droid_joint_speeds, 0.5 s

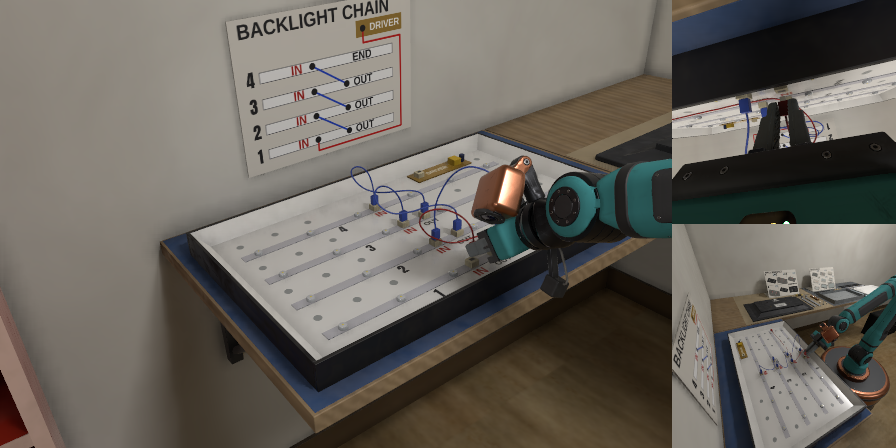R joints 28 -19 137 18 10 -20, 538 -239 62, 72 -32 -61, 41 91 0, 12. Camera 276 534 554, 49 -72 -48, -84 -53 -7

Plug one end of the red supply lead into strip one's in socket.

[0.00, 0.03, 0.03, 0.12, -0.05, -0.12, 1.00]
